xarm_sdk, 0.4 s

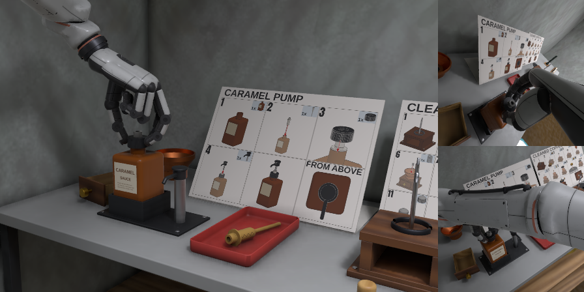R 600 26 179, 2 0 -100, 33 -94 1, 35, tips 22 39 176, 34 95 178, 9 96 177, -15 61 80, -31 59 72. Camera -331 -547 400, 90 37 -22, 38 -92 2
arm.set_servo_cartesian([599.7, 26.0, 178.7, 179.6, -0.9, 19.2])
arm.set_gripper_position(218)
arm.move_thumb(22.1, 39.2, 176.1)
arm.move_index(33.7, 95.3, 178.0)
arm.move_middle(8.7, 95.6, 177.0)
arm.move_ring(-14.7, 60.9, 79.6)
arm.move_little(-31.4, 59.4, 72.2)

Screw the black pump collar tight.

arm.set_servo_cartesian([601.6, 26.3, 178.6, 180.0, -0.4, -19.8])
arm.set_gripper_position(123)
arm.move_thumb(25.9, 60.3, 170.0)
arm.move_index(31.8, 82.6, 174.7)
arm.move_middle(8.5, 85.6, 173.7)
arm.move_ring(-15.0, 61.3, 79.4)
arm.move_little(-30.7, 59.1, 72.4)
